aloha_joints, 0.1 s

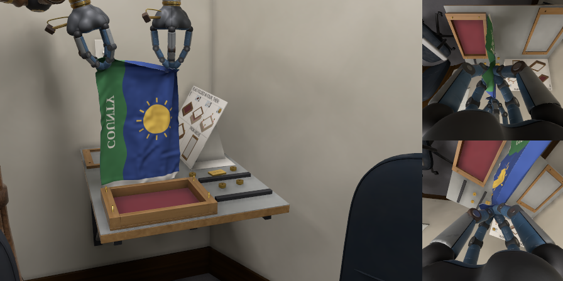R joints 97 92 -88 135 93 -90 17, 422 -469 434, 0 1 -100, 93 37 0, 0, tips 0 -5 178, 12 0 179, 5 12 177, -11 2 180. L joints -14 82 -84 122 70 -97 35, 291 -292 435, 18 -22 -96, 17 97 -19, 4, tips 0 12 175, 10 -1 173, 1 -12 174, -10 1 174. Torso joints 503. Base. Camera -886 -980 587, 92 26 -29, 28 -96 1
[-0.249, 1.436, -1.468, 2.129, 1.217, -1.691, 0.607, 0.02, 0.000, 0.012, 0.175, 0.010, -0.001, 0.173, 0.001, -0.012, 0.174, -0.010, 0.001, 0.174, 1.689, 1.606, -1.537, 2.356, 1.625, -1.564, 0.289, 0.00, 0.000, -0.005, 0.178, 0.012, 0.000, 0.179, 0.005, 0.012, 0.177, -0.011, 0.002, 0.180, 0.503, 0.000, 0.000, 0.000]

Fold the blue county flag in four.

[-0.239, 1.433, -1.506, 2.098, 1.233, -1.710, 0.577, 0.00, 0.000, -0.001, 0.166, -0.009, 0.000, 0.160, 0.000, 0.008, 0.160, 0.009, 0.000, 0.160, 1.635, 1.580, -1.581, 2.339, 1.568, -1.548, 0.327, 0.00, 0.000, 0.018, 0.163, -0.021, 0.000, 0.155, 0.000, -0.015, 0.158, 0.024, 0.000, 0.154, 0.504, 0.000, 0.000, -0.001]
